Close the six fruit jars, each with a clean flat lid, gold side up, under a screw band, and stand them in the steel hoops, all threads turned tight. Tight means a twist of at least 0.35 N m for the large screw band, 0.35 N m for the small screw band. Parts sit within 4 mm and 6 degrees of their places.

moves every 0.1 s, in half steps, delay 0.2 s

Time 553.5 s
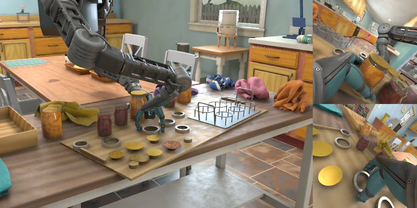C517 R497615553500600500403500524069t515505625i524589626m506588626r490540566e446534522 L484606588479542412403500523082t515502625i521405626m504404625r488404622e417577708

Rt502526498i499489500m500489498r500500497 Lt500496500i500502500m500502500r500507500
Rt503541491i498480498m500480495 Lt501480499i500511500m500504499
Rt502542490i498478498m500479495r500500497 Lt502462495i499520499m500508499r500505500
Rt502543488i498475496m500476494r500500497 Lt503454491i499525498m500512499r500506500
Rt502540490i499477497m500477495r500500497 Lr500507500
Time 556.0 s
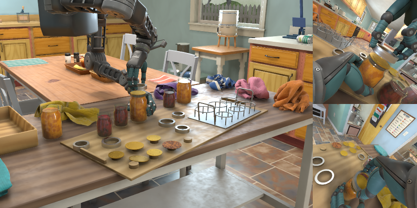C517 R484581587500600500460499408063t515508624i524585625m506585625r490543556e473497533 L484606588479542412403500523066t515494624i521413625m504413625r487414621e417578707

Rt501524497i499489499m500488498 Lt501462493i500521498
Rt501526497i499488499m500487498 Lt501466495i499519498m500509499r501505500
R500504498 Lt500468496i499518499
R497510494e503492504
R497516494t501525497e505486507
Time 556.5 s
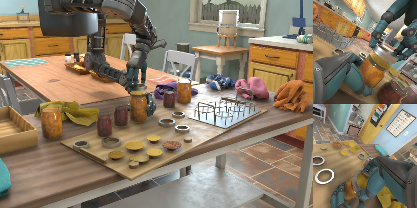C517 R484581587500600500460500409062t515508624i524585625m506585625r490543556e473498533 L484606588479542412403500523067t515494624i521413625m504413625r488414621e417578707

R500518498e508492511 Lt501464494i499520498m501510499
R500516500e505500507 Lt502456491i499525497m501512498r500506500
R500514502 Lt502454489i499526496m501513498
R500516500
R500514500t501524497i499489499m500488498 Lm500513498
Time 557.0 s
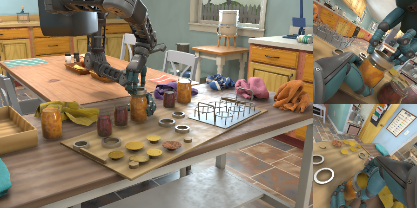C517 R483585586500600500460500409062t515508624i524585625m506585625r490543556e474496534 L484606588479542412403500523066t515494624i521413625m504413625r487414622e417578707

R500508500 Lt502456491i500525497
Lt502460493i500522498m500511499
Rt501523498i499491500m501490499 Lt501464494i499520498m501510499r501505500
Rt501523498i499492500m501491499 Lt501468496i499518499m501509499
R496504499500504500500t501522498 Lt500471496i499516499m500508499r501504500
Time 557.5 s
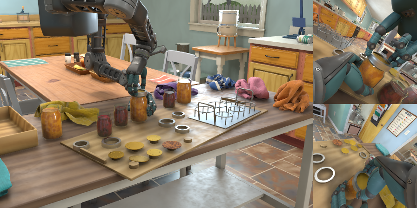C517 R484587586500600500460500408062t515507624i524584625m506584625r490543556e474497535 L484606588479543412403500523066t515494624i521413625m504413625r487414622e417577707

R495504497500530500500 Lt500472497
R497506496500558500500 Lt501467496i500518499m500509499
R496506499500584500500 Lt501464494i500521498m501511499r500505500
R496506499500600500500e474518469 Lt502457491i499524497m501513498r500506500
R496506499500606500500 Lt502455490i499526497
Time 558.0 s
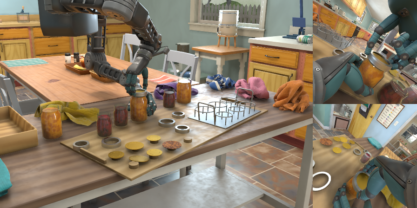C517 R484587586501600500422500438063t514506624i524584625m507584625r490543556e472500532 L484606588479543412403500523066t515494624i521413625m504412625r488414622e417578707

R496506499500608500500
R494506499502608502500e447512449 Lt503455490
R494506501502608500500t503522499 Lt502458491i499524497
R494506501500608500500 Lt502461493i499523498m500512499
R494506501500608502500e422504446 Lt502463494i499521498m500511499
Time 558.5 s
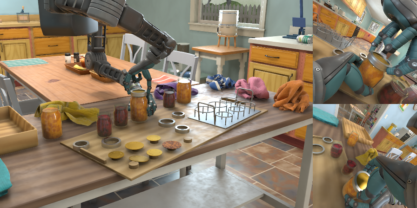C517 R484587586501600500402501521063t514506624i524584625m507584625r490543556e460503520 L484606588479543412403500523066t515494624i521413625m504412625r487414622e417578707

R494506503502608500500t504526498i498491500m499490499 Lt502465495i499520499m500510499r501505500
R494506503502608500500t504529496i498490499m499489498 Lt502467495i499519498
R494506503500608500500t504530496i498489499m500488498e407494458
R494506503500606502500i499489499 Lt502465495i499520498
R496506503502596500500t504528496 L498500502500500500500
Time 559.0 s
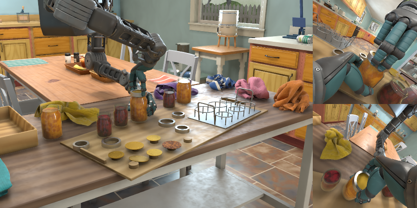C517 R484587586500600499465501594062t515507624i523584625m506584625r490543556e438503507 L484606588479542412403500524066t515494624i521412625m504412625r488414622e418577708

R496506503502586500500t503527497i499490500m500489499
R495506505500578500500t503525498m500490499 Lt502464494i499521498m500511499
R495506505500570502500t503523498i499491500
R495506505502560500500m500490499
R497506505502538500500i499491499
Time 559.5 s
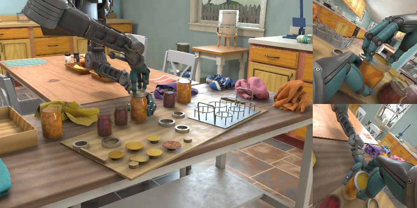C517 R484587586500600499546501589062t514507624i523584626m506584625r490543556e421502503 L484606588479542412403500524066t515494624i521413625m504412625r488414622e418577708

hold
Rt504524498
hold
Rt503518499i499493500m501493499
Rt501506500i500498500m500497500
Rt500499500i500501500m500501500
Rt500497500i500503500m500503500
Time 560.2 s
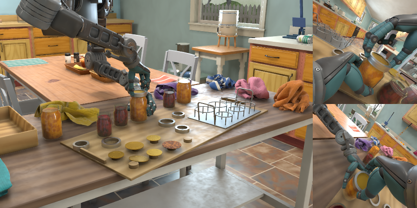C517 R484587586500600500555500583064t514506624i523584625m505585625r490543556e418503503 L484606588479542412403500524066t515494624i521413625m504412625r488414622e418577708

Rt501496500i500505500m500505500
Rt501492500i500509500m500510500r500498504 L500500502
Rt501495500m501507500r500497506
Rt501498500r500498508
hold
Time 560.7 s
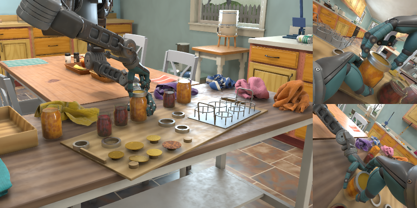C517 R483588587500600500555500583081t514498624i523594625m506594625r490541560e418503503 L484606588479542412403500524066t515494624i521413625m504412625r488414622e417577708

Rr500500504
R500500500500496500500t500501500
R500498500500474500500
R500498500500452500500
R502496500500436500500
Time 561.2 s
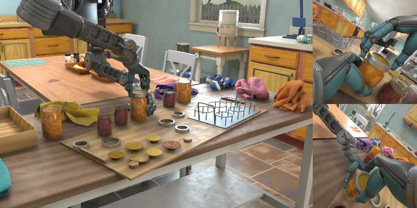C517 R483588587500600500544500590080t515499624i523594625m506594625r490541565e419503503 L484606588479543412403500524066t515494624i521413625m504412625r488414622e418577708

R502496500500426500500
R500496500500420500500
R498498500500410500500
R500498500500400500500
R502500500500394500500e592504536
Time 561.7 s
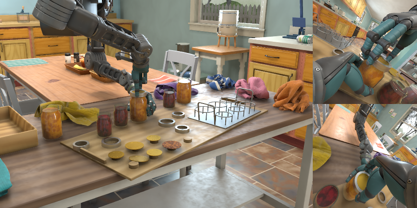C517 R483587586500600500471500596080t515499624i523594625m506594625r490541565e433504506 L484606588479543412403500523066t515494624i521413625m504412625r488414622e417577708

R500500498500394500500
R500500498500394500500
R502502498500394500500e584496553
R502502498498394500500
R502500498498394500500
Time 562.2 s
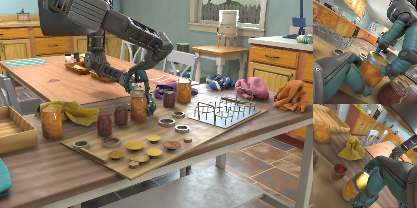C517 R483587586500600501404500528080t515499624i523594625m506594625r490541565e456505517 L484606588479543412403500524066t515494624i521413625m504412625r488414622e417577708

R502502500498394500500e557494551
R502502500500394498500
R502500500500394498500e540482541
R500500500498398500500
R502500500498410500500
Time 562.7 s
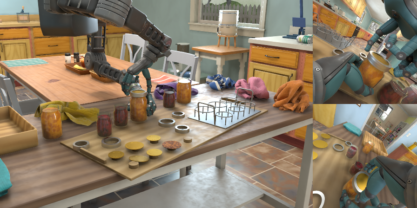C517 R483587586500600500418500442080t515499624i523594625m506594625r490541565e470502530 L484606588479543412403500524066t515494624i521413625m504412625r488414622e417577708

R502500500500428500500
R500500500500458500500
hold
hold
hold
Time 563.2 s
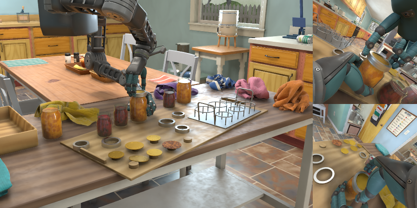C517 R483587586500600500460500408080t515499624i523594625m506594625r490541565e473500534 L484606588479543412403500524066t515494624i521413625m504412625r488414622e417577708

R500500502t500512500i501489500m500488500
R501500504t500512501i500495501m500495500
Rt500504500i500497500m500497500
Rt500498500i500496500m500496500
R500500498i500498500
R500500500500504500500i500496500
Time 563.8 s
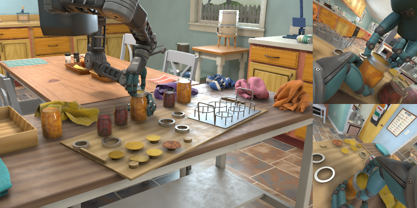C517 R483587587500600500460500409068t515505625i523588626m506588625r490541565e474500534 L484606588479543412403500524066t515494624i521413625m504412625r488414622e417577708

R502500502500528500500t501514500i500495500m500495499
R502500502500558500500t502532496i499486499m500487497r500500497e493508491
R500500502502584500500t504546490i498479497m499479495
R500500502500598500500t504543491r500500497
R500500500500604500500t503540491i498478497m499478495r500500497e467512464
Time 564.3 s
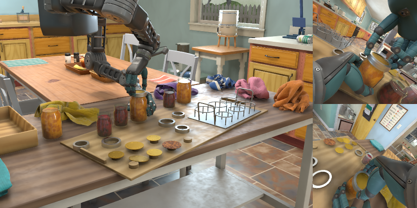C517 R483587587500600500428500431062t515508624i524585626m506585625r490541563e472502532 L484606588479543412403500524066t515494624i521413625m504412625r488414622e417577708

R500502500500606500500t503536493i499481498m500481496 Lt501463494i500521498m501511499r499505499
R500502500500606500500t502529495i499485498m500485497r500500497
R500500500500606500500t501523497i499488499m500488498r500501497e441510450
R500502500500606498500t501518499i499491500m500491499
R500502502500604498500t501514500i499494500m500493499r500501498e424496446
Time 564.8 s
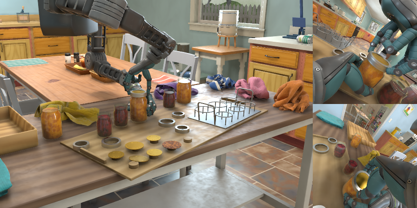C517 R484587587500600499401500513062t515507624i524584625m506584625r490541559e460505520 L484606588479543412403500524066t515494624i521413625m504412625r487414621e418577708

R500502502502604500500t502512500i499495500m500494499r500501498
R500502502502606500500t502515499i499494499m500493499
R500502500500606500500t501523498i499489499m500489498
R500502502500602500500t502532495i499485498m500485497e415490467
R502502502500594500500t502531496i499486499m500486497
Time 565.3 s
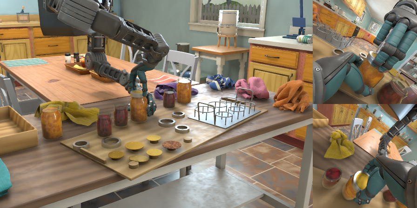C517 R484587586500600499466500594063t515506624i524584625m506583625r490542556e437505507 L484606588479542412403500524066t515494624i521413625m504412625r487414621e418577708

R502502502500584498500t502529496r500501500
R500504502500578498500t502526497i498488499m499488498
R500504502500570500500t502524497i498489499m499489498 Lt500463494r501506500
R500502502502560500500t502523498i499490499m500490498
R502502502502536500500t501522499i499491500m500491499
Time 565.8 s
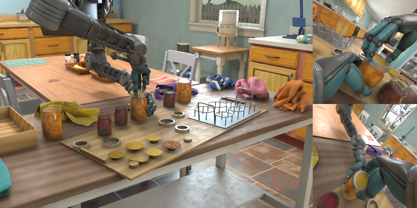C517 R484588586500600499542501591062t515506624i523584625m506583625r490543556e421503503 L484606588478542412403500524066t515494624i521413625m504412625r487414621e418577708

Rt501521499
Ri499492500m500492499
Rt502524498i499491499m500491498
Rt501518499i499493500m500493499
R500502502t500505500i500498500m500498500
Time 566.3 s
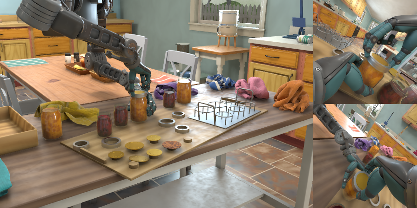C517 R484588586500600500556500583064t514504624i524583626m506583625r490543556e418504503 L484606588479542412403500524066t515494624i521413625m504412625r487414621e418577708

Rt500499500i500501500m500501500
Rt500497500i500504500m500504500
Rt500496500i500507500m500507500
Rt500493500i500510500m500511500r500498504
Rt501495500i500507500m500508500r500497506
Rt501500500m500504500r500497507
Rr500499505
Rr500500504
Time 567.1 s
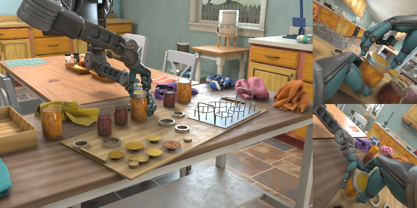C517 R484588586500600500555500583083t515497624i524594626m506594625r490541561e419504503 L484606588479543412403500524066t515494624i521413625m504412625r487414621e417577707

R500500500500494500500
R500500500500472500500
R500500502500450500500
R501498504500434500500
R501498504500424500500
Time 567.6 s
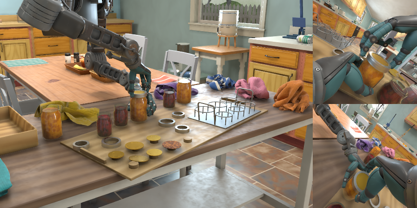C517 R484588586500600500543500590080t515499624i524594626m506594625r490540566e421504503 L484606588479543412403500524066t515494624i521413625m504412625r487414621e417577707

R501498504500418500500
R498500502500406500500e580506525
R498500502500392500500
R499500504500386500500
R497500505500384500500e598502551
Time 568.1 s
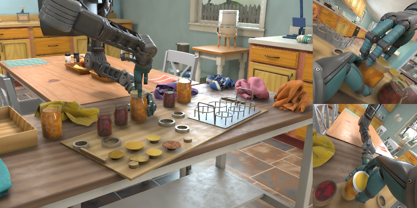C517 R484588587500600500457500590080t515499624i524594626m506594625r490540566e440505508 L484606588479543412403500523066t515494624i521413625m504412625r487414621e417577707

R496500503500384500500 Lt502463494i499521498m501511498
R498500500498384500500
R498502498498396500500e568496553
R498502498498414500500
R498502498498446500500
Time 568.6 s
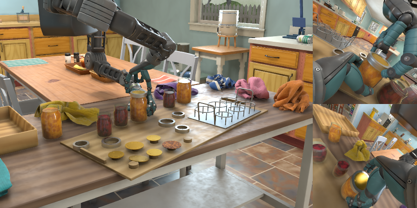C517 R484587588500600500401500517080t515499624i524594626m506594625r490540566e462506522 L484606588479543412403500524066t515494624i521413625m504412625r487414621e417577707

hold
R502500500500496498500
hold
R500500500t500504500i500497500m500496500
R499500496500502500500t500513500i500489500m500488500
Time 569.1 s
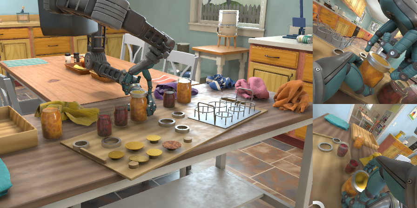C517 R484588588500600500401500483080t515499624i524594626m506594625r490540566e466505526 L484606588479543412403500524066t515494624i521413625m504412625r487414621e417577708

R501500494t500513500i500489500m500488500
R503500494t500511500i500489500m500489500
Rt501504500i500499500m500498500
Rt502522498i499491499m500491498r500500498
R502500498500502500500t504539493i499483498m500483496r500500497
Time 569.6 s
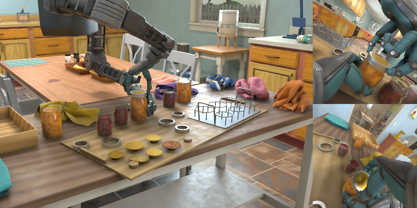C517 R484588587500600500401500484064t514506624i524586626m506585626r490540566e465505525 L484606588479543412403500523066t516494624i521413625m504412625r487414621e417577708

R502500498500522500500t505546489i499478497m500478494r500500497
R502500498500550500500r500500497e475502477
R500502498500576500500t507546488i498476497m499476494r500500497
R502502498500594500500r500500497e443502455
R500502498500602500500r500500497
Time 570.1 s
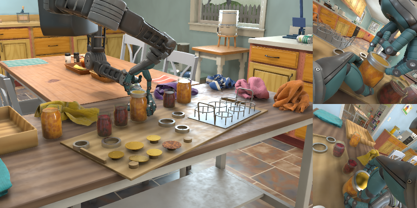C517 R484588587500600500401500517061t513509624i524585625m506585625r490540561e460506521 L484606588479543412403500524066t516494624i521413625m504413625r487414621e418577708

R500502498500602500500t506544489i498477497m500477494r500501497 Lt501459492i499523498m500512499r501506500
R500502498500592500500t506542489i498478497m500478494e428494457
R500504500500578500500t508539491i497480498m500480495r500501498 Lt501460493
R502502502502550500500t513537493i497483498m499481496r500501499 Lt502461493r501506500
R504502501502524500500t520534494i496485498m497481496r500501499
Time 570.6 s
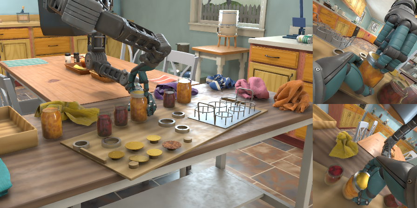C517 R484588586500600499442501581061t506509624i526584625m508585625r490541557e443505510 L484606588478542412403500524066t514494624i521412626m504412626r488414622e419578708

Rt524531496i495487499m497482497r500501499 Lt505461493r501506500
Rt525529496i495488499m497483497 Lt506460493i498525497
Rt520525498i495489499m498486497 Lt505465495i498522498m500512498r500506500
Rt508510501i498495500m499494500 Lt502485500i499509500m500505500r500503500
Rt498500500i500501500m500501500 Lt500501500i500499500m500499500r500499500
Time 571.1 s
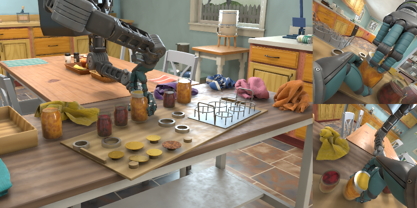C517 R484588586500600500453500588061t505509623i527584625m507585625r490543556e441505509 L484605588476542413404499526066t512493624i521412626m504411626r488412622e420578709

Rt498498499i500503500m501503500 Lt500503500i501497500m500497500r500497500
R498502500t499497499i500505500m501505500 Lt499504500i500496500m500496500r500495500
Rt506488500i499512500m500512500r500498504 Lt501513499i500492500m500490499r500491500
Rt511489501i498507500m499508500r500499505 Lt502509500i500491500r500492500
Rt510495502i497503500m499502500r500500506 Lt502505500i500496499m500497499r500496499
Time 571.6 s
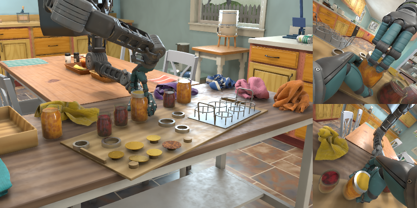C517 R484588586500600500455500589069t502505622i527588626m508589626r490543556e440505509 L484606588478542412403500524076t512497624i521407626m504407626r488408622e418578708

Rt506502501r500499506 Lt501499501i500502500m500502500
Rt503504501r500499505
Lt501499500
hold
hold
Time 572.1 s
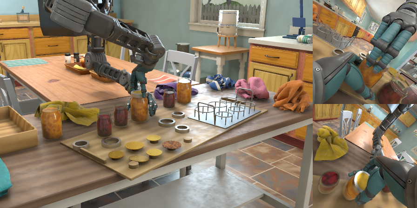C517 R484588587500600500456500590079t514500625i524594626m507594626r490540565e440505509 L484606588479542412403500524086t515504625i521402626m504403625r488402621e417577708

R502508498t501502500i499498500m500497500 L504492516
R505516495t501511500i499489500m500489500 L509484535
Ri500489500m500488500 L514476559
Rt500510500i500490500m500490500 L517470568
Rt500505500i500499500m500497499 L514472559
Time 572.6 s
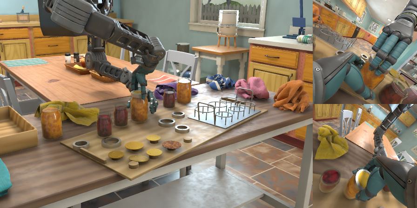C517 R485590586500600500456500590065t515507625i524586626m507586626r490541566e441506509 L486601597479543412403500524086t515504624i521402626m504403625r488402621e418577714

Rt501524498i499491500m499490498r500500498 L512478541
Rt502540492i498483498m499482495r500500497 L507490519
Rt503543490i498479498m499479495 L503498506
Rt503544488i498476497m500476494r500500497 L500500500
R500498500i498475497r500500497
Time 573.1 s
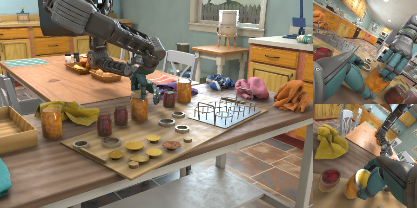C517 R485590586500600500456500590061t515510625i523586626m506586625r490541563e441506509 L488598605479542412403500524086t515504624i521402626m504403625r488402621e419576723

R500486500
R500470500r500500497
R502438500t503541490i498477497m499477495
R502408500t503537491i499480497m499479495r500501497
R506394503500506500500t502534493i499482498m500481496e481468491
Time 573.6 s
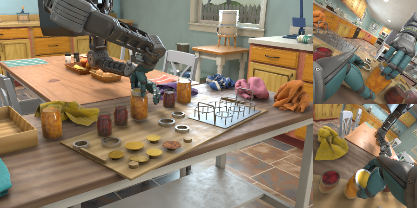C517 R485582586500600500456500590061t515509625i523586626m506585625r490541558e439504508 L488598605479542412403500524086t515504624i521402626m504403625r488402621e419576723

R517396506500514500500t502531494i499484498m500483496e487468494
R542414512500522500500t502529495i499486499m500485497r500501499e510470503
R567436519500528500500t502527496m500486497
R586464526500530500500r499501499
R595490529500530500500t501530495i498485499m500484497
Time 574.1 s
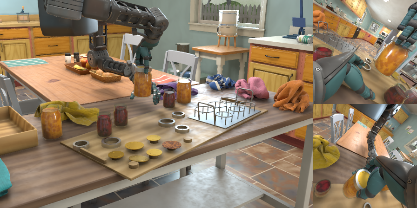C517 R493561588500600500470500595062t515508625i524585625m506585625r490542556e439497508 L488598605479542412403500524086t515504624i521402626m504403625r488402621e419576723

R597508531500530500500t502534494i498483499m500483497
R599512531500532498500t502539492i498480498m500480496e563498536
R599512531500532498500t502541490i498479497m500479495e560500540
R599512529500530498500t502542489i498478497m500478494e558500540
R599512529502530498500t503542490e557502545
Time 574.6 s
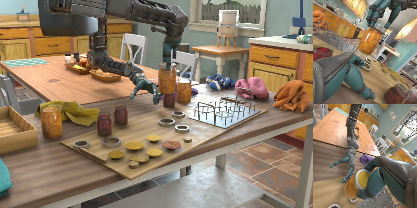C517 R519563597499600499499501600062t515509625i524585626m506585626r489543556e456497517 L488598605479542412403500524086t515504624i521402626m504403625r488402621e419576723

R599512529500532498500t503541491i498479498m499479495e553504547
R601510531500532498500t503539491i498480497m499480495e554506553
R601510531500532498500t503536493i499482498m500482496e552506557 Le502494502
R601512531500530498500t503534493i499483498m500483496e551506562
R599514529500530498500t502533494i499484498e549510566
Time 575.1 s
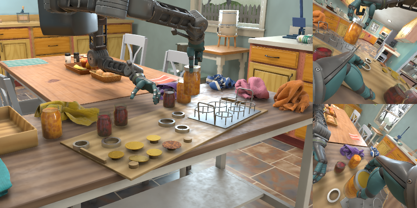C517 R545567605499600500527500596062t515508625i523585626m506585626r489543556e471499531 L488598605479542412403500524086t515504624i521402626m504403625r488402621e419575723

R597518529499532496500t502532495i498485499m500484497e546510570 Le500500500
R590526526499530496500t502531495e540514571
R565534517500524498500
R536538509500518498500t502532494
R512526500498510498500t503536493i499482498m500482496
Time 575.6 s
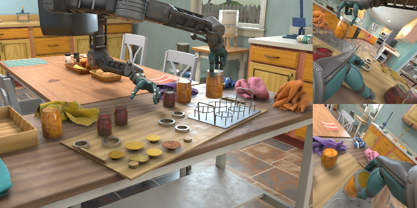C517 R568574612499600501552500586062t515508625i523585626m506585626r489543556e482503549 L488598605479542412403500524086t515504624i521402626m504403625r488402621e419575723

Rt503541491i499479498m500479495
Rt503542490i498478497m500478494
hold
Ri498479497m500479495
Rt503541490
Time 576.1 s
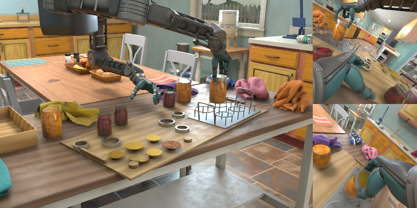C517 R570578612500600500555500583061t515509625i523585626m506585626r489543556e483505550 L488598605479542412403500524086t515504624i521402626m504403625r488402621e419575723

R504494499t503539491i498481497m500481495
R504494501t503537492i498482498m500481496
Rt503535493i498483498m500482496
R502494500t503534493m500483496
Rt502533494i498484498
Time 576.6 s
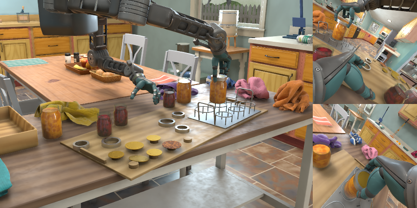C517 R570578613500600500555500583062t515508625i523585625m507585626r489543556e483505551 L488598605479542412403500524086t515504624i521402626m504403625r488402621e419575723

Rt502532494m500484496
Ri499484499
hold
R504498499
R506506501
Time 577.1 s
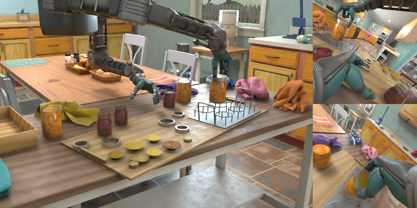C517 R570578612500600500555500583062t515508625i524585626m507585625r489543556e483505551 L488598605479542412403500524086t515504624i521402626m504403625r488402621e419575723

R506514501t502534493i498483498m500483496
R504516501
R502512500
hold
R502496500
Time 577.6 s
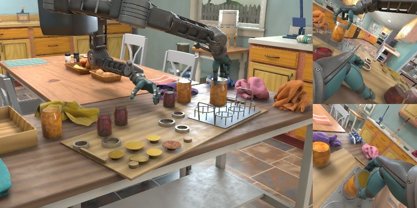C517 R571583613500600500555500583062t515508625i524585625m507585625r489543556e483508553 L488598605479542412403500524086t515504624i521402626m504403625r488402621e419575723

hold
hold
Rt501533494
R502502500
R502518500
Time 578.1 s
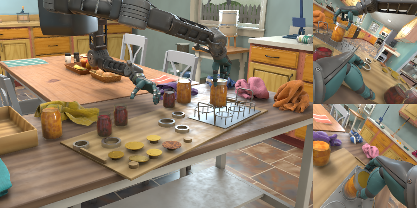C517 R571583613500600500555500583062t515508624i524585625m507585625r489543556e483508553 L488598605479542412403500524086t515504624i521402626m504403625r488402621e419575723

R502530500
R502528500
R502514500
R502502500
hold
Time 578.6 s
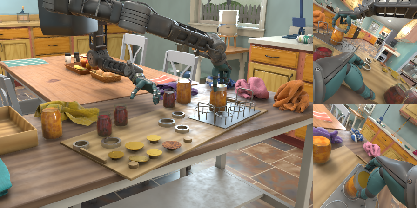C517 R571589613500600500555500583062t515508624i524585625m507585625r489543556e483512555 L488598605479542412403500524086t515504624i521402626m504403625r488402621e419575723

hold
R500506500t501519499i499491500m500491499 L488504486498504502500t500496501r500503500
Rt500502500i500499500m500499500 L473508465496510503500t500486501i499506501m500504500
R500506498t500498500i500502500m500502500 L456512441492516501500t500495501i500502500m500501500
Rt500497500i500504500m500504500 L444514431490520503500t500486500i500508501m500505500
